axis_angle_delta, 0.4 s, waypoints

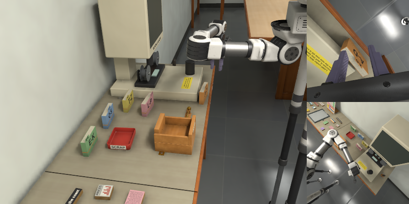R 526 -242 166, 1 0 -100, -91 41 -1, 38. Base. Camera 439 1265 821, 25 -83 -50, -97 -26 -6

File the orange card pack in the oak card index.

position: 5.3 5.0 -5.8; rotation: 0.01 -0.01 1.00 19.3
